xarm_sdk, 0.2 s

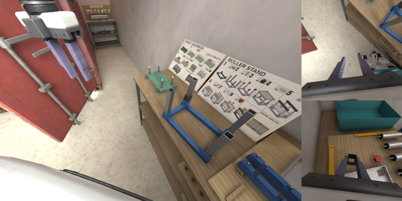R 161 -791 68, -59 -25 -77, -39 92 0, 32. L 380 340 339, 0 0 -100, 0 -100 0, 50. Base. Head 15 45. Camera 148 22 525, 68 19 -71, 27 -96 0
right.set_servo_cartesian([161.4, -790.9, 68.2, 179.9, -39.6, -157.0])
right.set_gripper_position(212)
left.set_servo_cartesian([380.2, 340.3, 338.7, 179.8, -0.1, 0.0])
left.set_gripper_position(334)
base.move(0.0, 0.0, 0.0)
head.move(15.4, 45.3)

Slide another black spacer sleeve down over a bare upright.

right.set_servo_cartesian([169.7, -786.5, 81.5, 179.6, -39.5, -154.5])
right.set_gripper_position(0)
left.set_servo_cartesian([380.2, 340.2, 338.8, 179.8, -0.1, 0.0])
